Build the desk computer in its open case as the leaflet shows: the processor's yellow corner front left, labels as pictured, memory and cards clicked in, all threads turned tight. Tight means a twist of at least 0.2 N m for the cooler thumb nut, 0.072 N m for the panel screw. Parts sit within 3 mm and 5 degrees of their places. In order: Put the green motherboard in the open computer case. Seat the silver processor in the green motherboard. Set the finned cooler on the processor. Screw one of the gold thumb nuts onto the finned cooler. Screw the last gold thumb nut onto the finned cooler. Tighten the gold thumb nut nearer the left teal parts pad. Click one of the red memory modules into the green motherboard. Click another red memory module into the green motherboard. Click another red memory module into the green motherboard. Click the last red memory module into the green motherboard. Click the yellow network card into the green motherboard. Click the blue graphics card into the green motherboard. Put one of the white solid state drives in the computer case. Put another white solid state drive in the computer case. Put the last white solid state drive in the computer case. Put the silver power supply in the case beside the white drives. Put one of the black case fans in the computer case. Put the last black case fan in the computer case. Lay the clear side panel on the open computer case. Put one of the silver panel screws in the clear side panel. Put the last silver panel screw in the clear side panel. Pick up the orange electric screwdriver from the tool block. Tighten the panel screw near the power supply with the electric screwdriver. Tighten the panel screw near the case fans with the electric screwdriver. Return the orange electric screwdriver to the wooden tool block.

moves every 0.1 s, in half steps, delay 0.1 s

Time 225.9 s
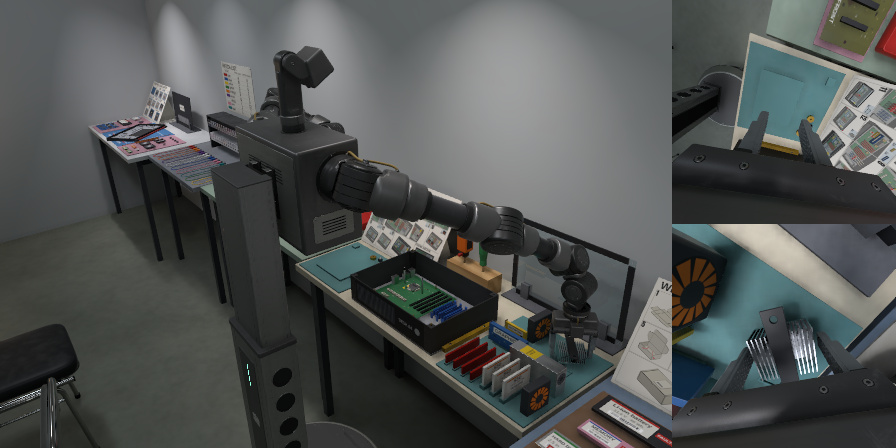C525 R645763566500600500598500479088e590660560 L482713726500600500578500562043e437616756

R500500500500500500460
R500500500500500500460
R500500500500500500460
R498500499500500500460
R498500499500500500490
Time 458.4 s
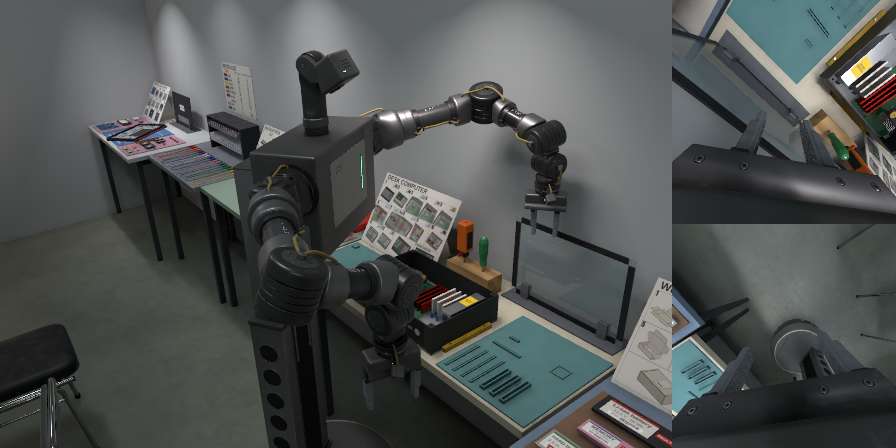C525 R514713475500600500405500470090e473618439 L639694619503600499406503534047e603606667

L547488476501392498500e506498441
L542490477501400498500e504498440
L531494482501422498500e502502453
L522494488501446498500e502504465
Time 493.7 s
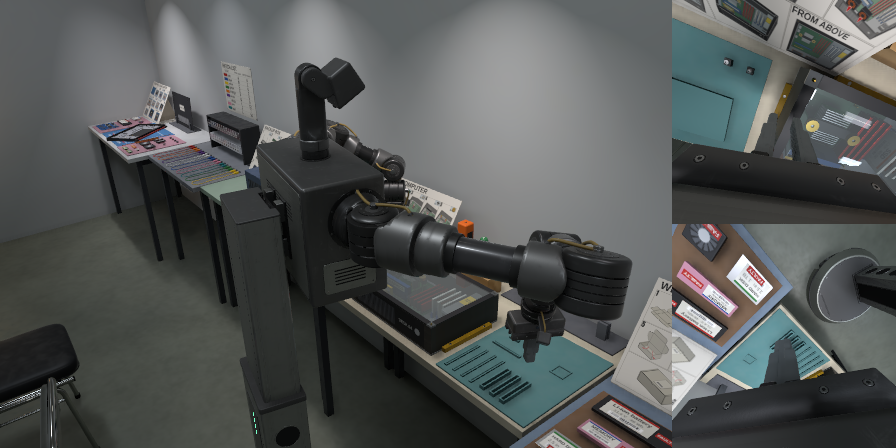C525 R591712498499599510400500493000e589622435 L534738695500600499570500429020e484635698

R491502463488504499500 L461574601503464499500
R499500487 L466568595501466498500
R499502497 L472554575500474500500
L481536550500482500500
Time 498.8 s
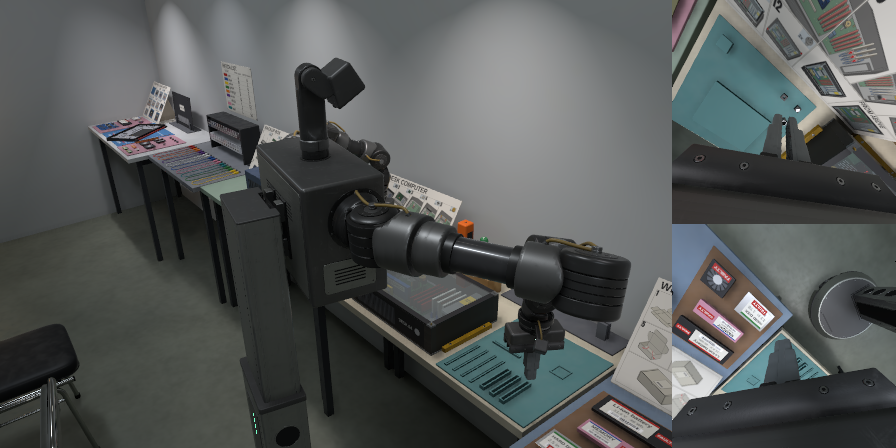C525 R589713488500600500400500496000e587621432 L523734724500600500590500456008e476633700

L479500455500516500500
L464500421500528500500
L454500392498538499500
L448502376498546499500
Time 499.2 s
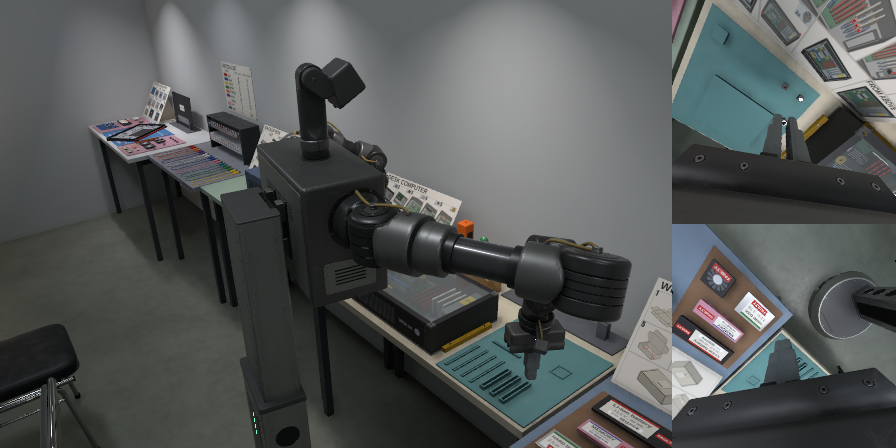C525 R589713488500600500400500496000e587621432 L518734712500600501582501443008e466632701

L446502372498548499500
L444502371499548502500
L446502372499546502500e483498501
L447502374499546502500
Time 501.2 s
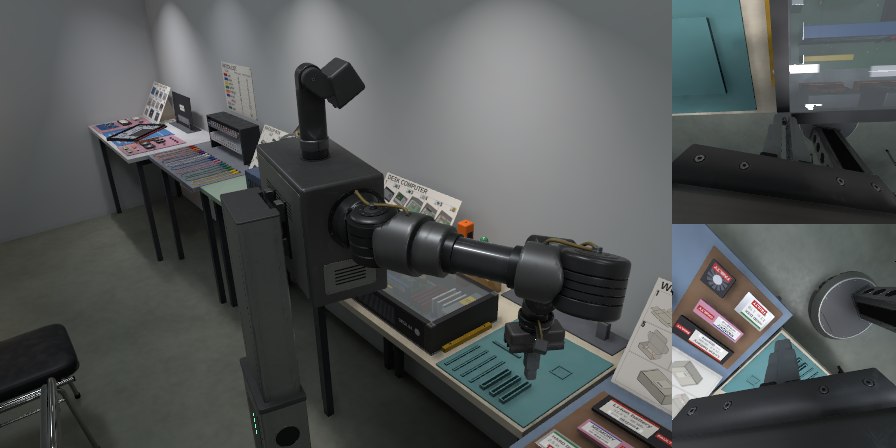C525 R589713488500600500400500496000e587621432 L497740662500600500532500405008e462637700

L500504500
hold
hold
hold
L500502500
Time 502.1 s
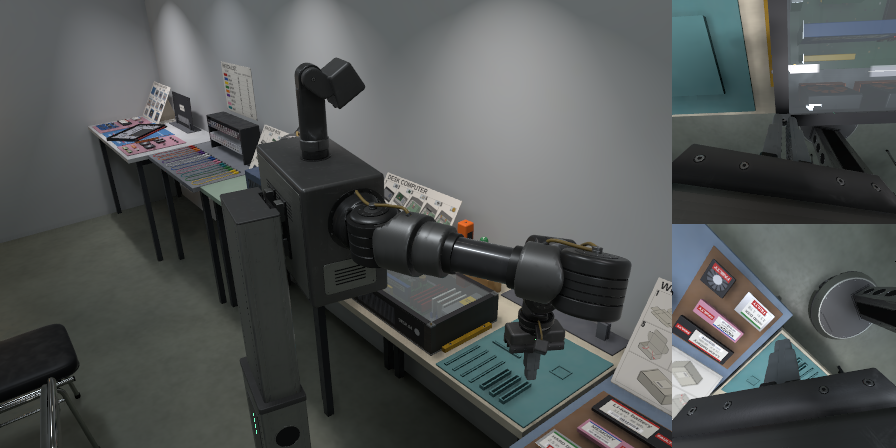C525 R589713488500600500400500496000e587621432 L497741662500600500532500405008e463638700

hold
L499502502500500500512
hold
L500500500
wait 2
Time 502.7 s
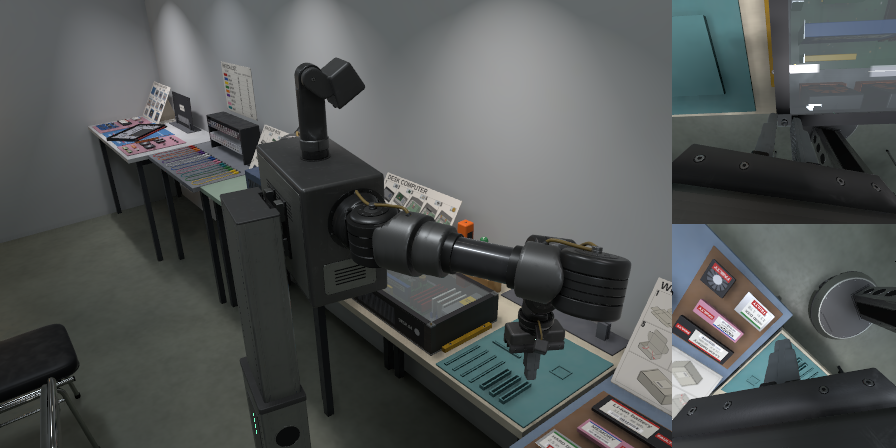C525 R589713488500600500400500496000e587621432 L497741662500600500532500405020e463638700

hold
L500486500
L503474507500498500500
L519472532500490500500
L538482562500482500500
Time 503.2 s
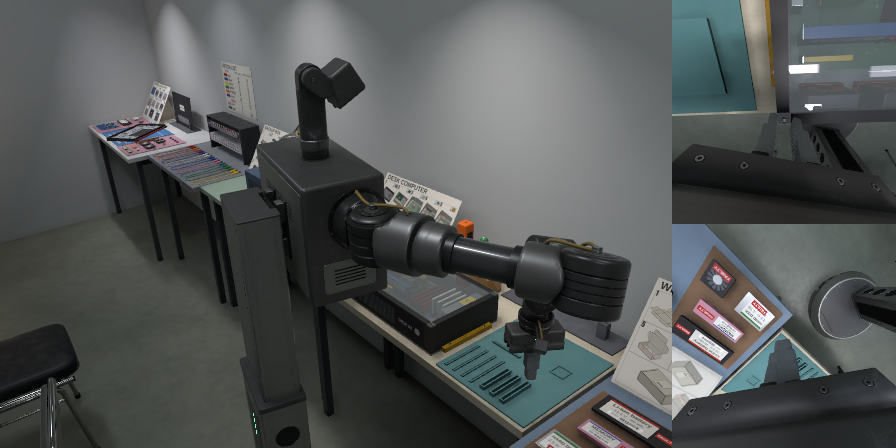C525 R589713488500600500400500496000e587621432 L498738663500600500533500406020e461635701

L557496588500474500500
L564510603500470500500e522490500
L568530608500470500500
L564544603500470500500
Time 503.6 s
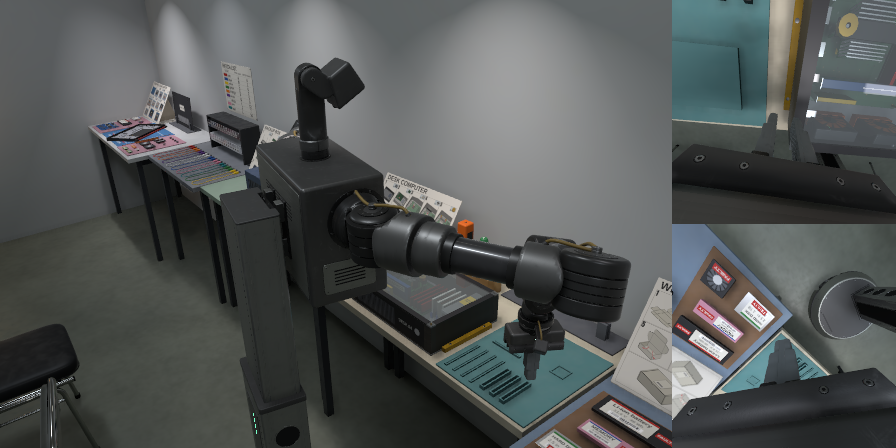C525 R589713488500600500400500496000e587621432 L509738681500600500550500413020e464634701

L560556600500470500500
L560560598500472500500
L559562595503472499500
L557560591503474499500
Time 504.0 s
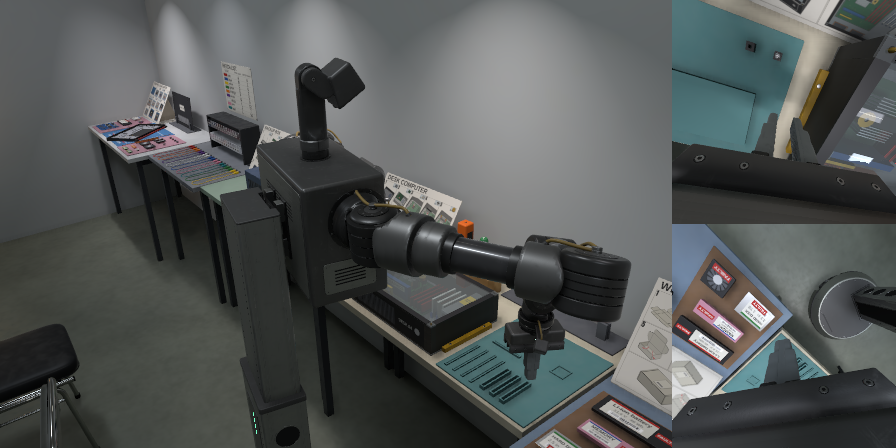C525 R589713488500600500400500496000e587621432 L522749702500600499567499425020e478641698

L542546564503482499500
L525534538501488498500
L509518516
hold
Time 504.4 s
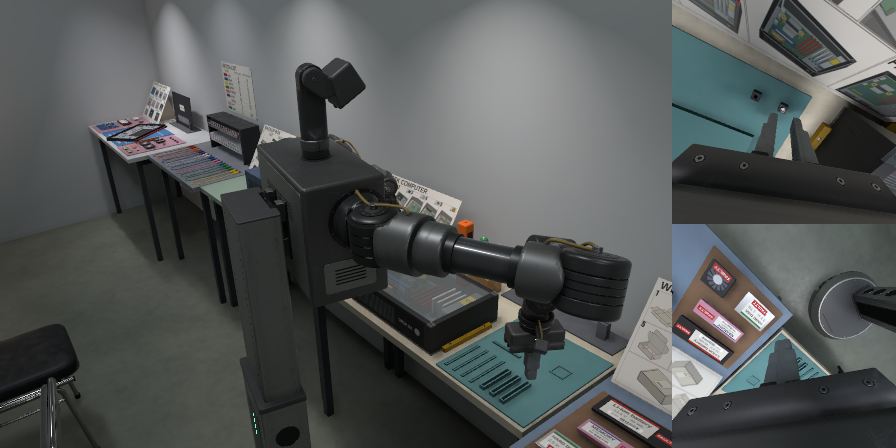C525 R589713488500600500400500496000e587621432 L529758713500600499575500434020e487648694

hold
L500500500
hold
L502504501
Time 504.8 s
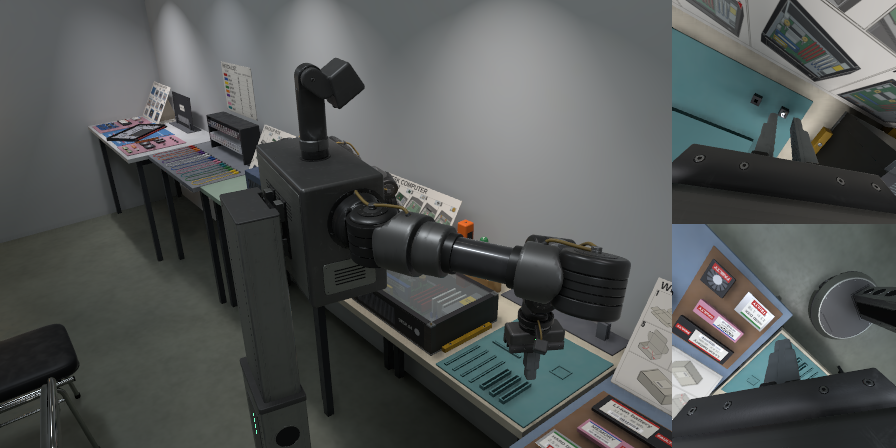C525 R589713488500600500400500496000e587621432 L529758714500600500575500434020e487648694

L501510503
L499516502
L499520502
L500518500
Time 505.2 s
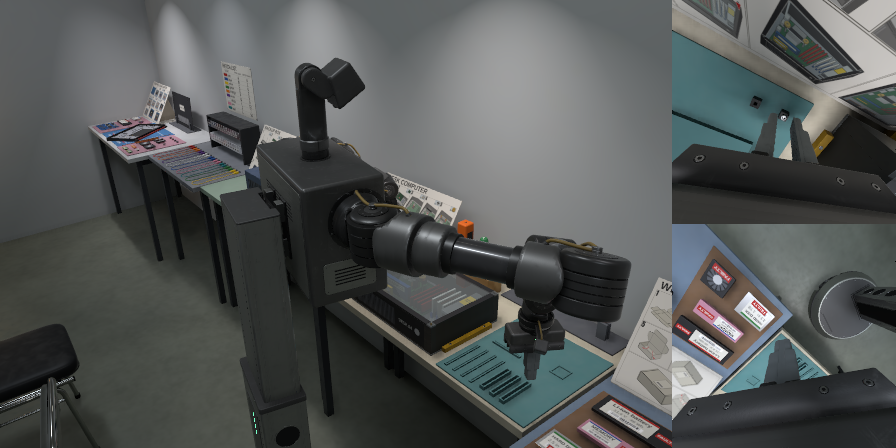C525 R589713488500600500400500496000e587621432 L529760714500600500575500434020e488649693

L500514500502500501500
L500508500
L500504500
hold
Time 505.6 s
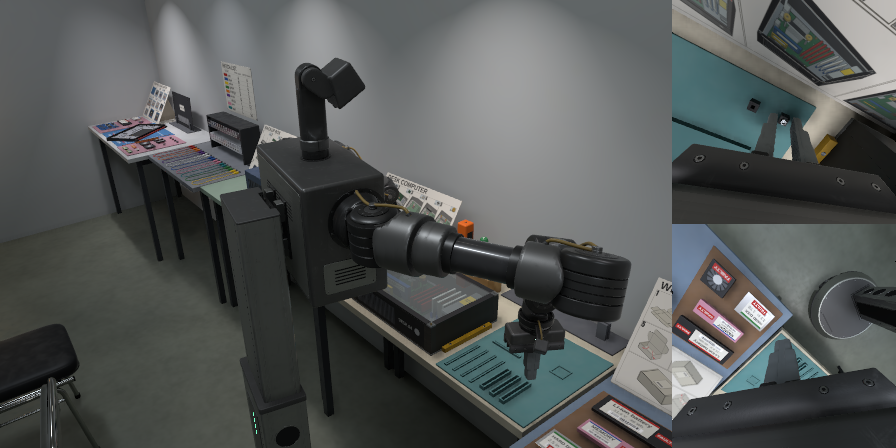C525 R589713488500600500400500496000e587621432 L529763714500600500575500434020e489651692

hold
L500500500500500500480
hold
hold
hold
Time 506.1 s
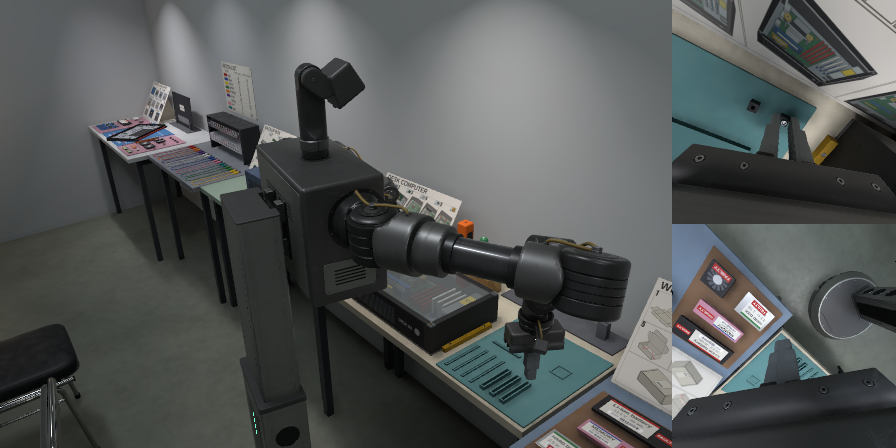C525 R589713488500600500400500496000e587621432 L529763714500600500575500434008e489652692

hold
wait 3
L500462500e488466514
L500424500e473440526
L497404501e467432528
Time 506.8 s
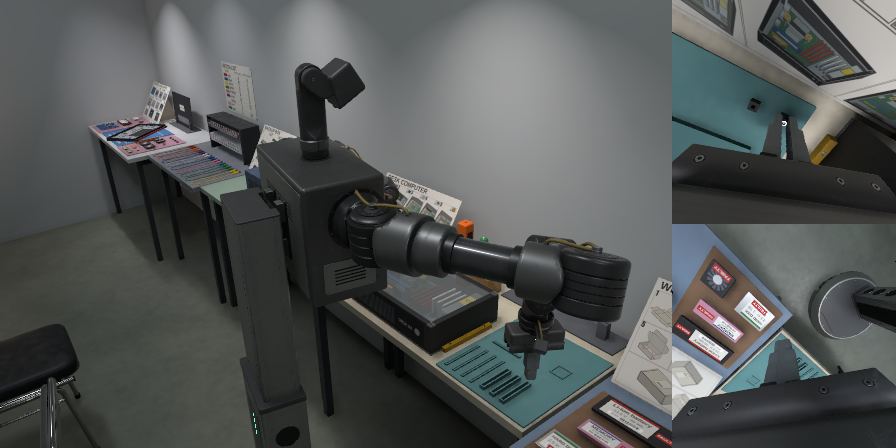C525 R589713488500600500400500496000e587621432 L530759714500600501575500434008e487646695

L498404499
L500406500
L500410500
L500444500
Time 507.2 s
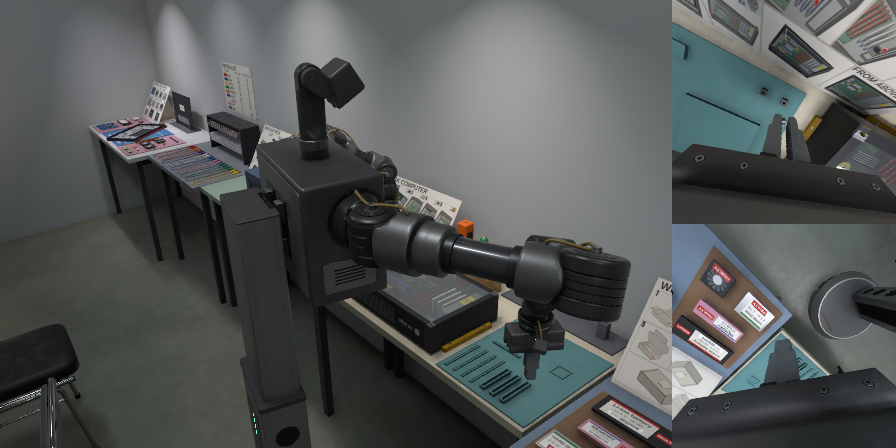C525 R589713488500600500400500496000e587621432 L529741714500600501575500434008e481637698

hold
hold
hold
hold
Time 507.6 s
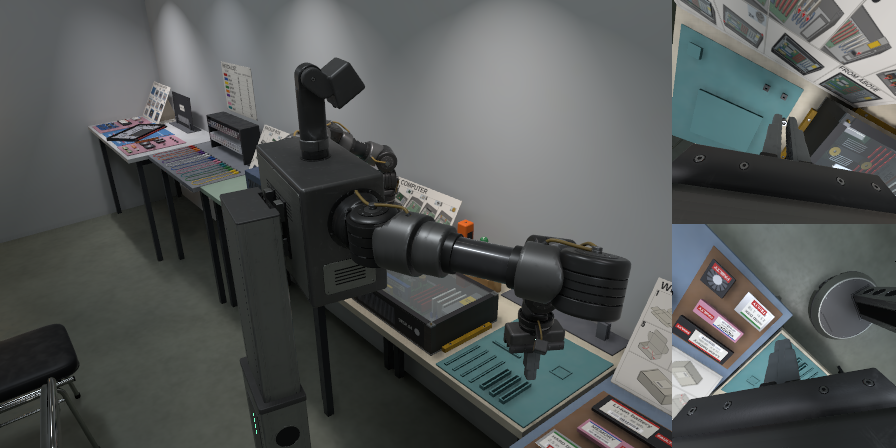C525 R589713488500600500400500496000e587621432 L529734714500600500575500434008e479633699

L511500483500504500500
L527500463500508500500
L553500432500516500500
L572500411500522500500e562500483
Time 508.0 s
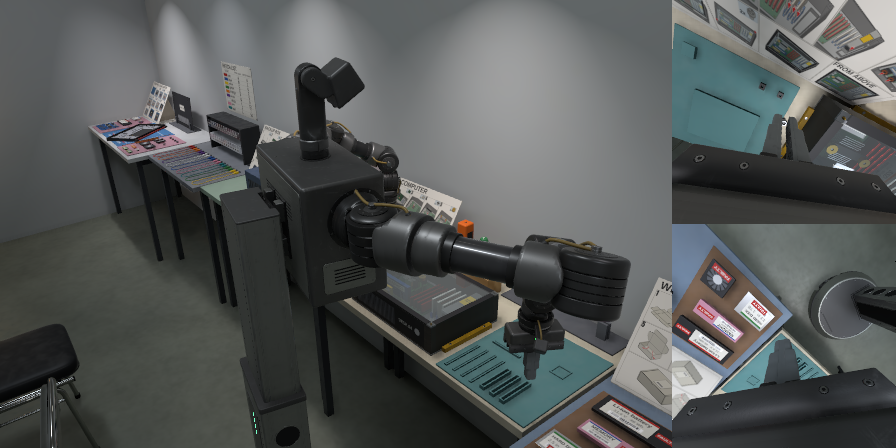C525 R589713488500600500400500496000e587621432 L533734709500600500573500431008e483634698

L582500396500524500500e573500477
L585500391500524500500e580504470
L585500391498524499500e587508464
L584500392498526499500
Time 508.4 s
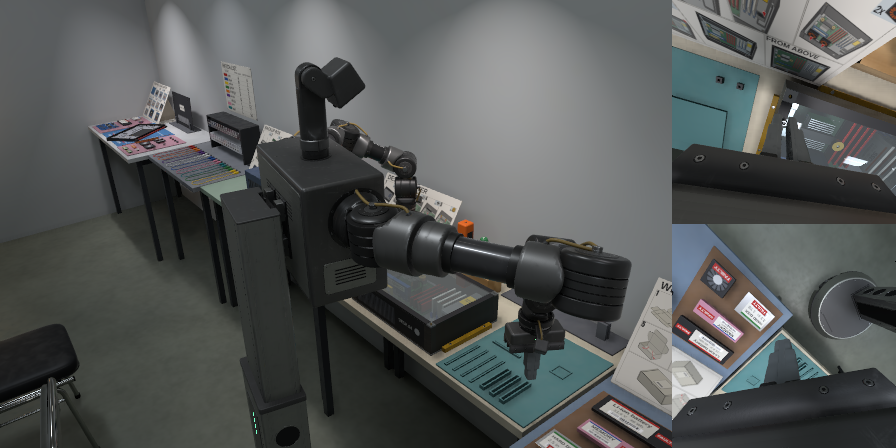C525 R589713488500600500400500496000e587621432 L550734688500600500560500420008e500634692

L584500392500526500500
L584500392500526500500
L584502392500526500500
L582502391500526500500e592504424
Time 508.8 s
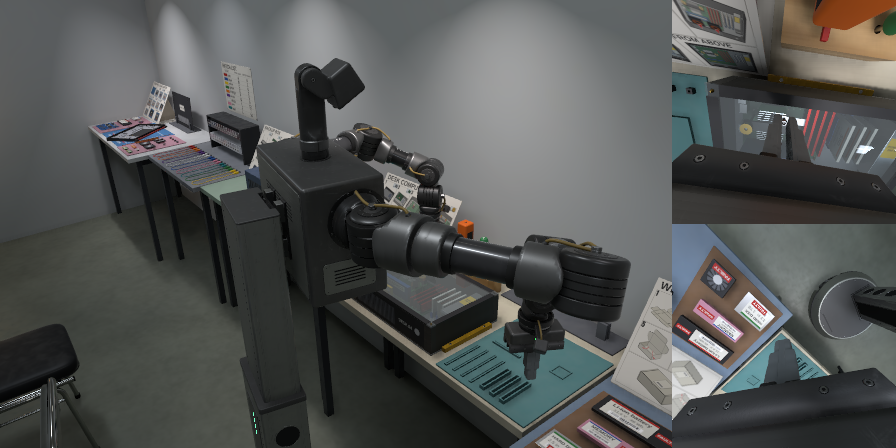C525 R589713488500600500400500496000e587621432 L567735667500600500545500410008e518637681

L584500392500524500500e591502414
L584500392500524500500e584502407
L581502393500524500500e579506399
L583500394501526498500e576506390
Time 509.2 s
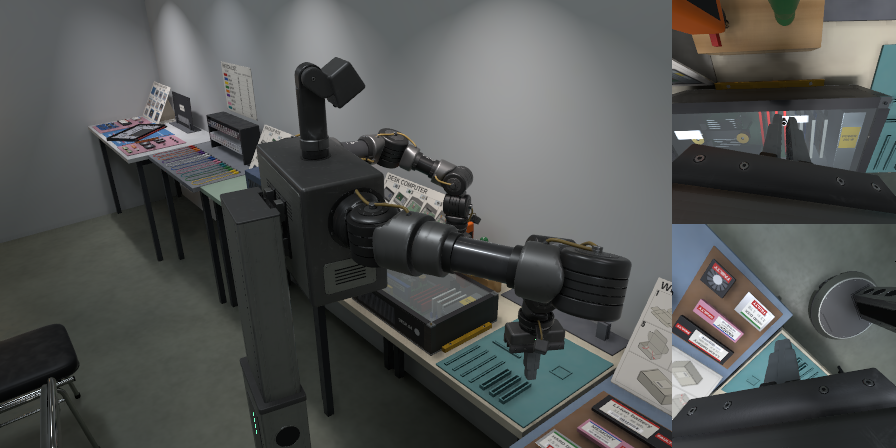C525 R589713488500600500400500496000e587621432 L584735645499600500528500404008e537638662

L583500394501526498500e568506380
L578500398500524500500e561506370
L560500420500518500500
L543498447499512497500
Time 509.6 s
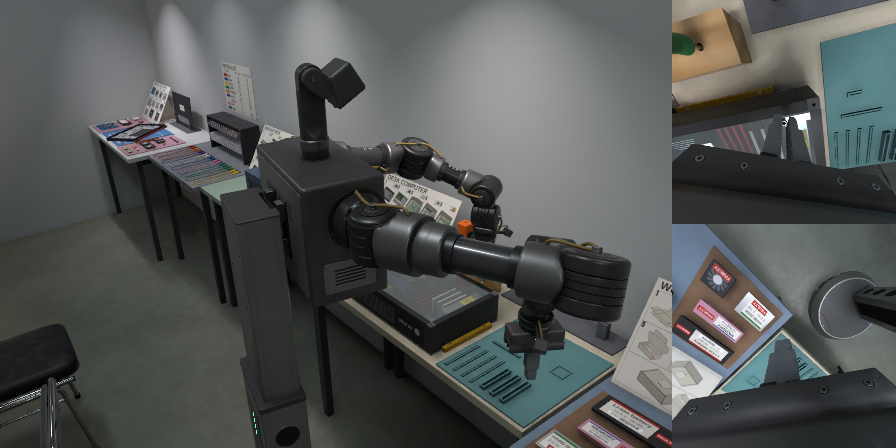C525 R589713488500600500400500496000e587621432 L600735624499600500511500401008e549639637

L521500476499506497500
hold
hold
hold
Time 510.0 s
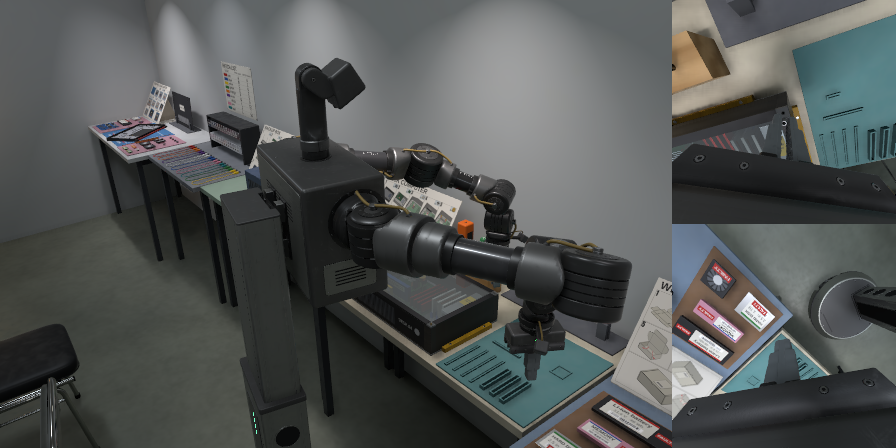C525 R589713488500600500400500496000e587621432 L604735619500600500507500400008e551640632

hold
L501510498
L500518500
L499520502
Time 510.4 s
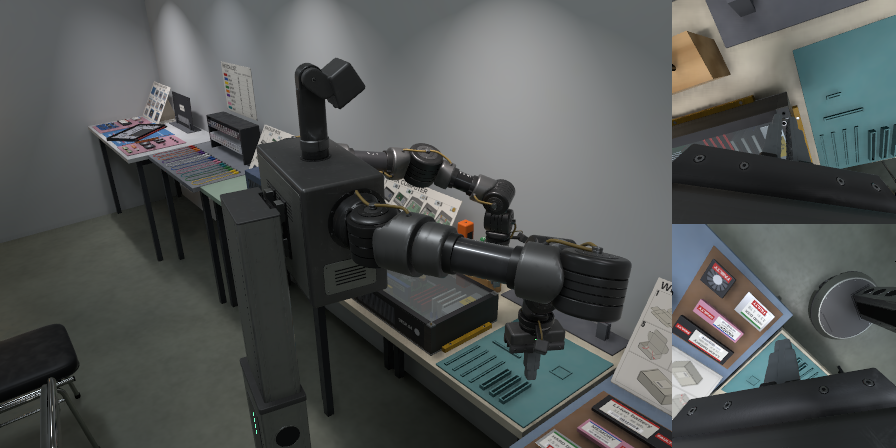C525 R589713488500600500400500496000e587621432 L605736619500600500507500400008e551640632

L499516502
L499514502
L500512500
L500508500
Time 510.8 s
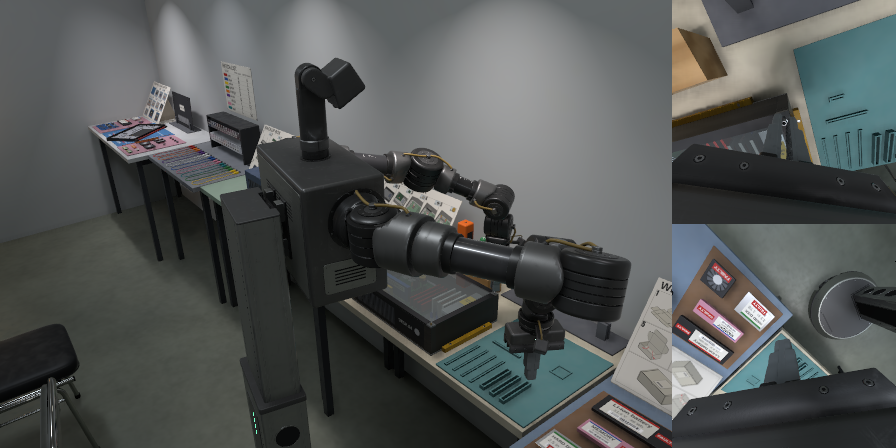C525 R589713488500600500400500496000e587621432 L604740619500600500507500400008e550643630

L500504500
hold
hold
L498504499
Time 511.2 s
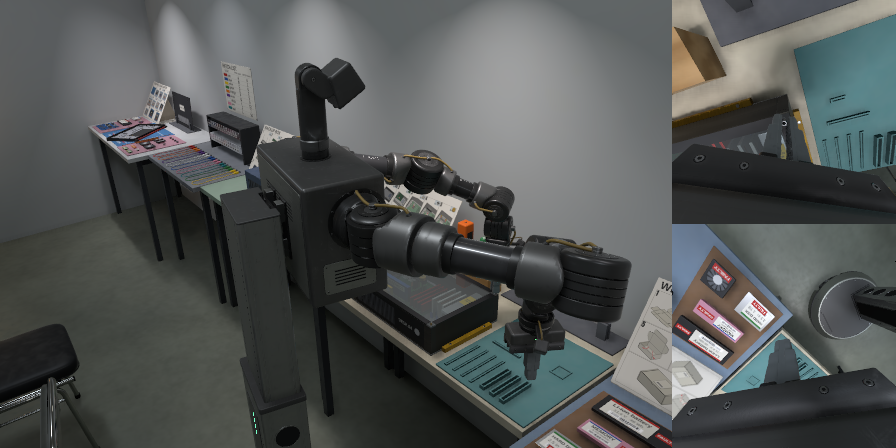C525 R589713488500600500400500496000e587621432 L605741619500600500507500400008e550644629

hold
L499504502502500501500
hold
hold
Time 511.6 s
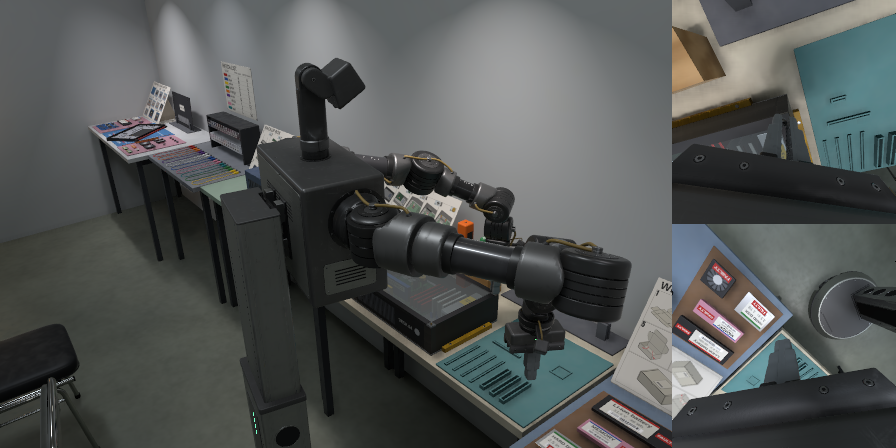C525 R589713488500600500400500496000e587621432 L604741619500600500507500400008e551644628

hold
L499502502500500500512
hold
hold
hold
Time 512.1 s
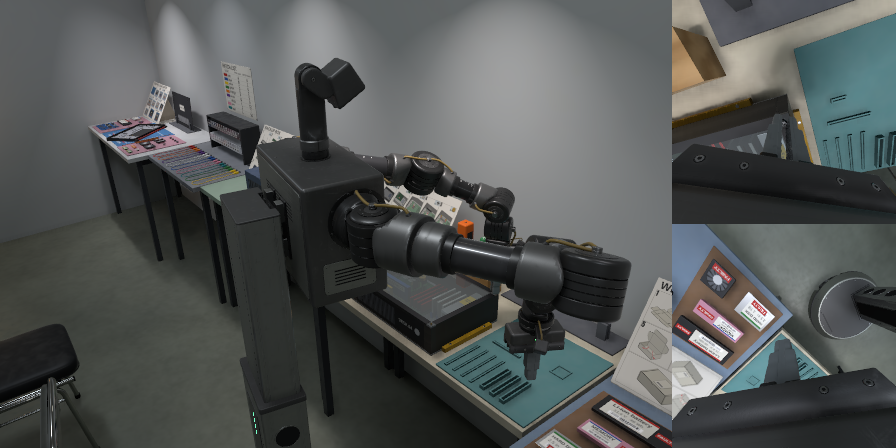C525 R589713488500600500400500496000e587621432 L604741619500600500507500400020e550644628

hold
hold
hold
hold
L500476500
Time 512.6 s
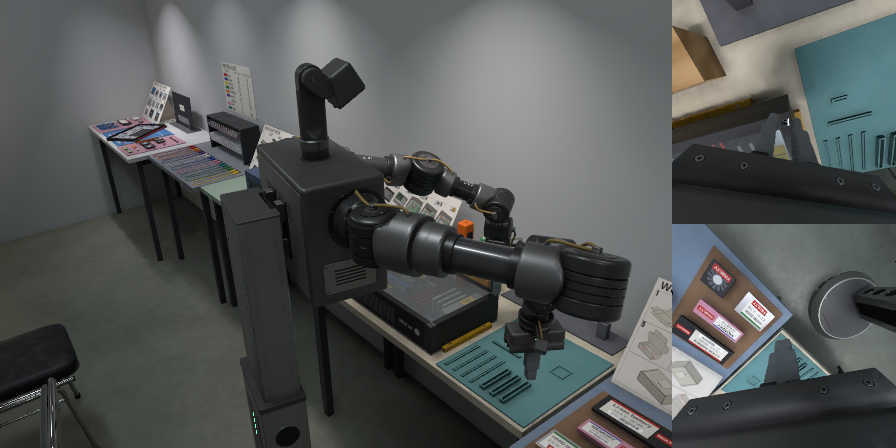C525 R589713488500600500400500496000e587621432 L604741619500600500507500400020e550644628

L500456500
L502462501
hold
L498498499
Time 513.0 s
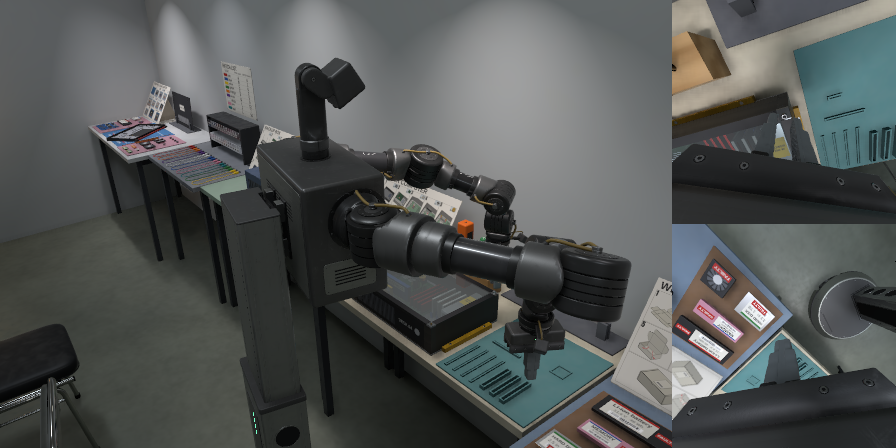C525 R589713488500600500400500496000e587621432 L604735619500600500507500400020e551640631

hold
hold
B500500502
B501500509
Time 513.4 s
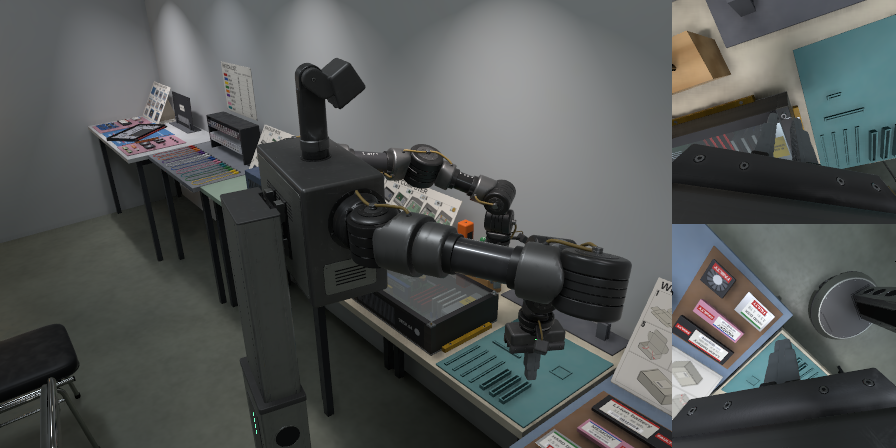C525 R589713488500600500400500496000e588621432 L604735619500600500507500400020e550640632

B502500520
R501500503 L499500504 B502500530
R501500506 B503500539
B504500549
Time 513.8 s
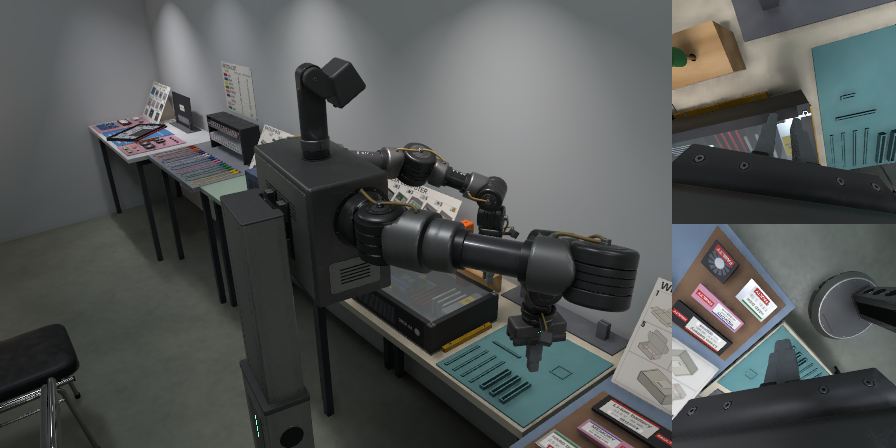C525 R593713496500600501401500489000e594621439 L599735628500600500514501401020e546640636

L498500503 B504500557
B504500562
R499498502498498499500 B505500568
B505500573
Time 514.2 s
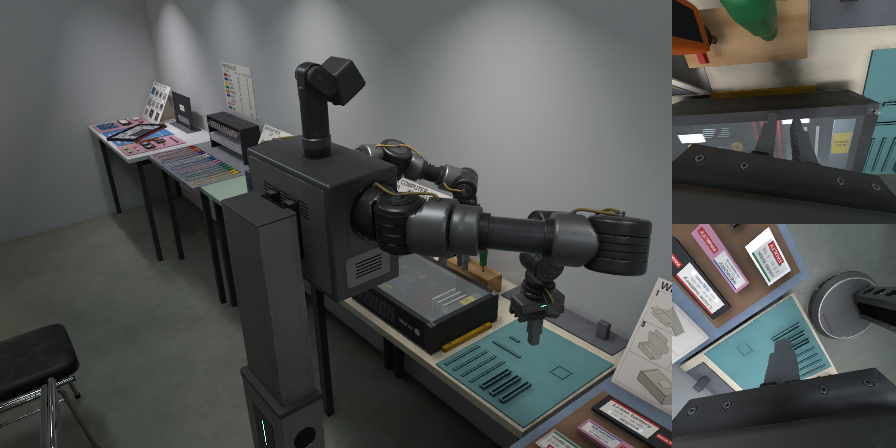C525 R601713525500600500405500468000e615621471 L580735655500600500534500406020e525640652

L499500502 B505501577
R499500502 B506501580
B506501580
B506501578
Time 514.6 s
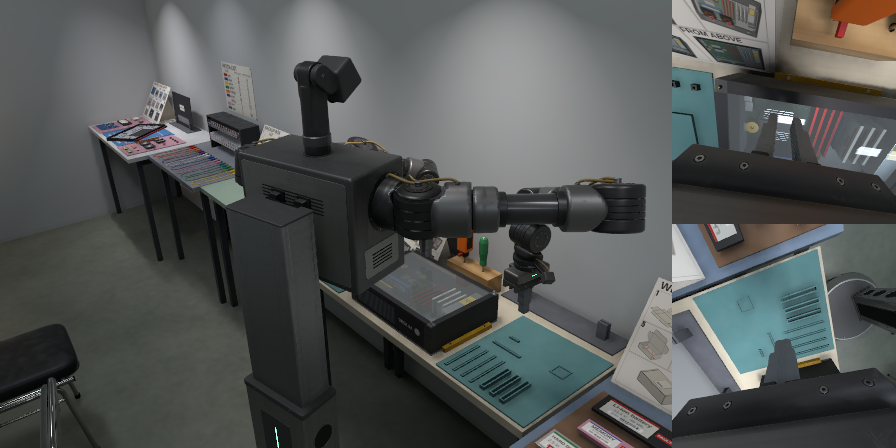C525 R604713554500600500414500449000e627621500 L555735677500600500553500415020e505640662

L498500499 B505501575
B505501573
B505501566
B504501562
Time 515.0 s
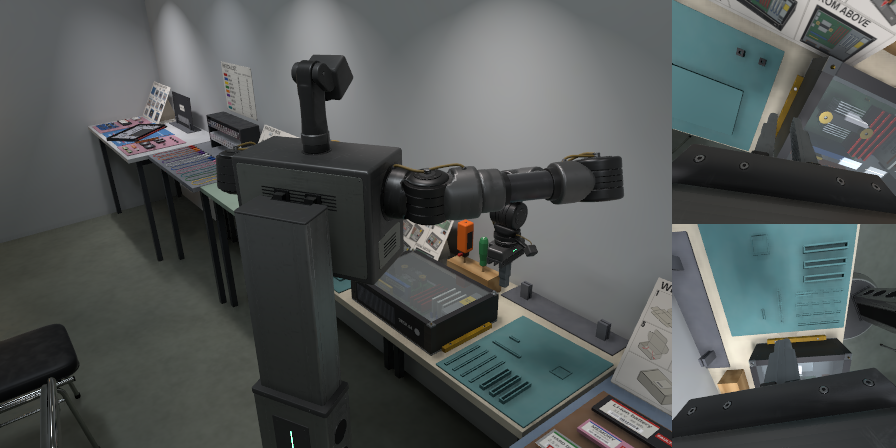C525 R599713585500600500428500431000e634621538 L524735694500600500571500429020e479640668

B503501554
L501498498 B503501547
B503501537
R502500497 L504498498 B502500527
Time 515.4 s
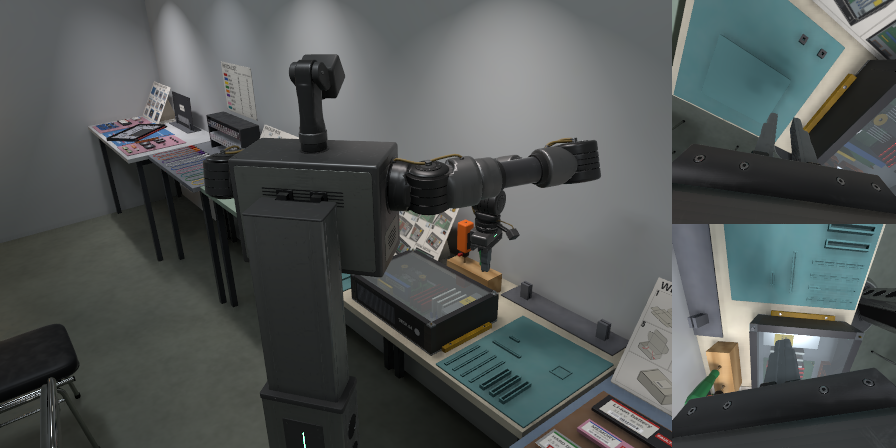C525 R591713608500600500441500420000e633621572 L499735702500600500582500442020e456640669

R502500497 B501500517
R503500495 L504500498
hold
hold
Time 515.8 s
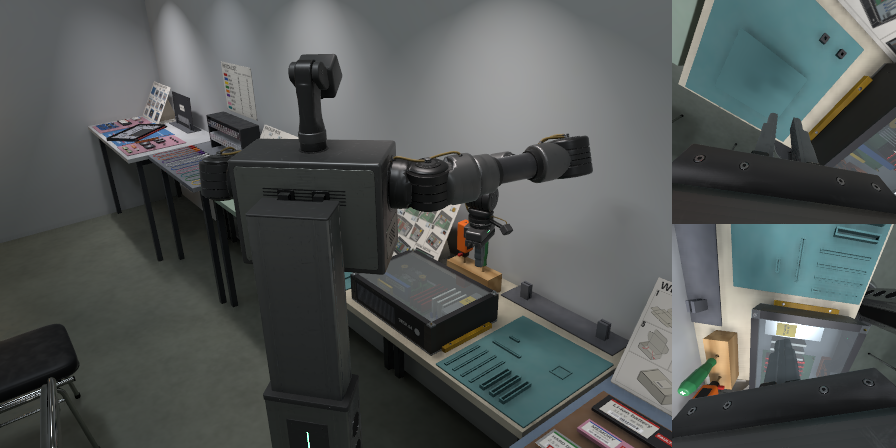C525 R590713611500600500443500418000e633621576 L495735703500600500583500445020e453640668

hold
R497500501500502500500
hold
hold
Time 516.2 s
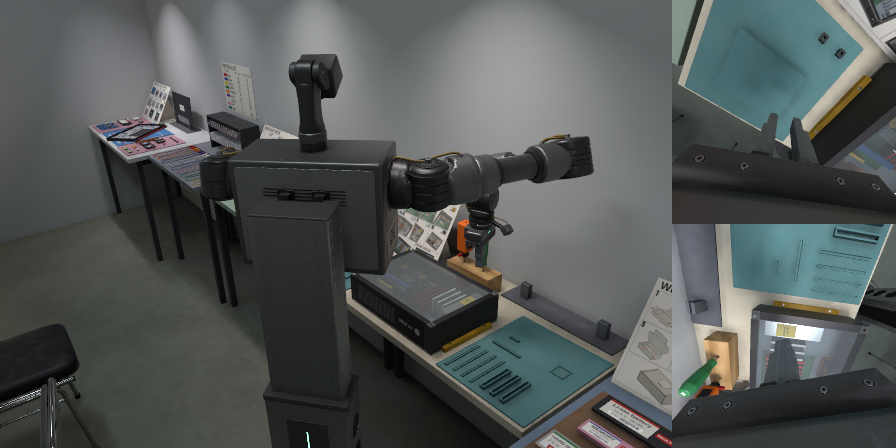C525 R590713611500600500442500418000e633621576 L495735703500600500583500445020e453640668

hold
R501498517500492500500 L481494489
R503496543500480500500 L457488478500502500500
R501492578500464500500 L424480466500504500500
